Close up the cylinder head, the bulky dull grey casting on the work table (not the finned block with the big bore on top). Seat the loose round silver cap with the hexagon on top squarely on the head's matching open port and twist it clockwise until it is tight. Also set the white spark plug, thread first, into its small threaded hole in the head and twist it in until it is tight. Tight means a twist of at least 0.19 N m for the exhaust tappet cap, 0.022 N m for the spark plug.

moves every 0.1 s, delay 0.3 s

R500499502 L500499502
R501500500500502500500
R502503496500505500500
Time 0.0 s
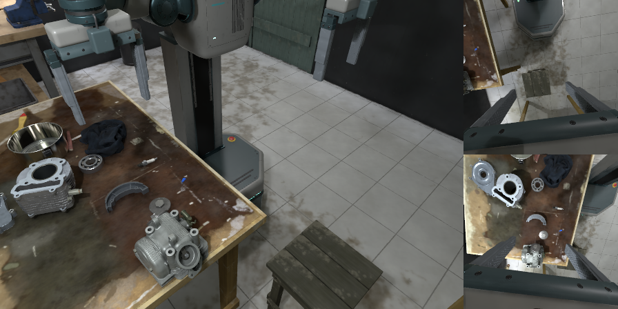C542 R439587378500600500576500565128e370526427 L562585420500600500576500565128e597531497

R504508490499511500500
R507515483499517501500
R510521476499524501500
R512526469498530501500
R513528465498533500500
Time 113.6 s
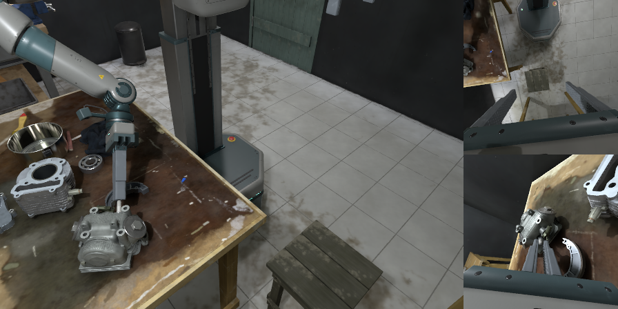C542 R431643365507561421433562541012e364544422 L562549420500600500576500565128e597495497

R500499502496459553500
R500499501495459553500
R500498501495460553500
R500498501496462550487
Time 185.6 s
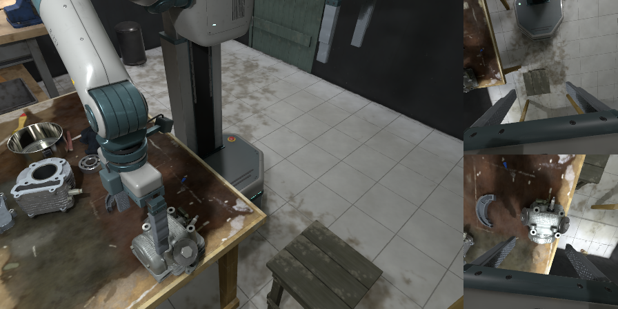C542 R454625337495600494571499429128e419510402 L562574420500600500576500565128e597519497

R498483529
R499488521e491493507
hold
hold
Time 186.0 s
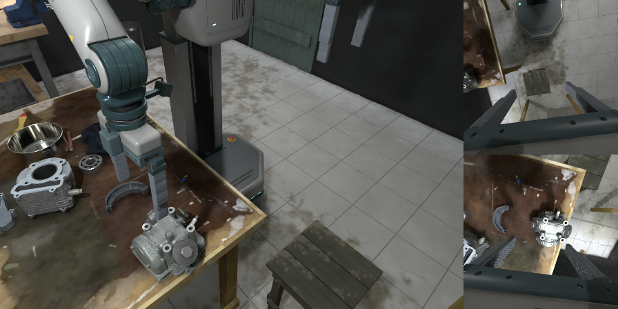C542 R453617349496600494571499429128e414500409 L562574420500600500576500565128e597519497

hold
R500499502
hold
hold
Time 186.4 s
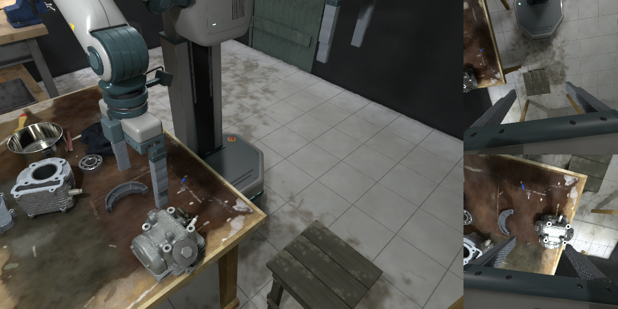C542 R453615351495600495571500429128e412499410 L562574420500600500576500565128e597519497

hold
hold
hold
hold
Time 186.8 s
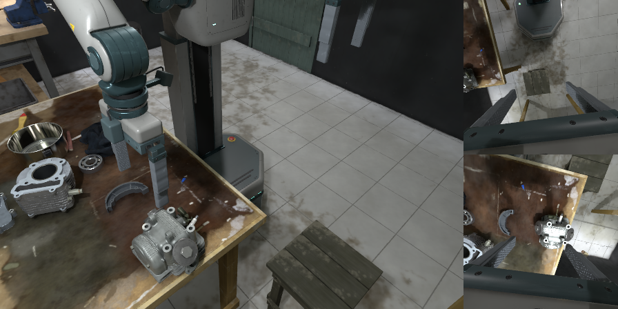C542 R453615352495600495571500429128e412499410 L562574420500600500576500565128e597519497

hold
hold
hold
hold
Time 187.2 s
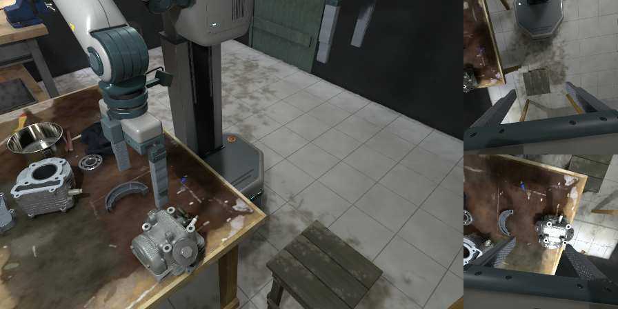C542 R453615352495600495571500429128e412499410 L562574420500600500576500565128e597519497

done
